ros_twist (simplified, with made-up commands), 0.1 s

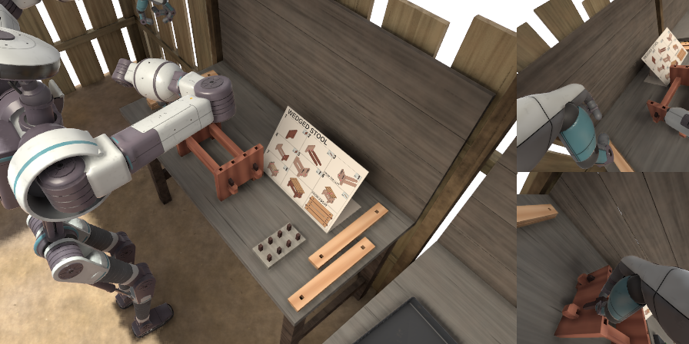R 509 187 206, 3 -39 -92, 99 -11 7, 0, tips 22 45 153, 24 71 155, 9 56 79. L 602 388 470, 0 0 -100, -91 42 0, 19, tips 24 -30 133, 25 -85 135, 9 -54 92. Base. Camera 52 -949 1323, 37 48 -79, 79 -62 0

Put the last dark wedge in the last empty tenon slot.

right_twist: {linear: {x: 0.001, y: -0.026, z: -0.059}, angular: {x: 0.00, y: 0.00, z: 0.00}}
right_gripper: {position: 0.000}
right_thumb: {thumb_x: 0.000, thumb_y: 0.000, thumb_z: 0.000}
right_index: {index_x: 0.000, index_y: 0.000, index_z: 0.000}
right_middle: {middle_x: 0.000, middle_y: 0.000, middle_z: 0.000}
left_twist: {linear: {x: 0.000, y: 0.000, z: 0.000}, angular: {x: 0.00, y: 0.00, z: 0.00}}
left_gripper: {position: 0.019}
left_thumb: {thumb_x: 0.000, thumb_y: 0.000, thumb_z: 0.000}
left_index: {index_x: 0.000, index_y: 0.000, index_z: 0.000}
left_middle: {middle_x: 0.000, middle_y: 0.000, middle_z: 0.000}
cmd_vel: {linear: {x: 0.000, y: 0.000}, angular: {z: 0.00}}
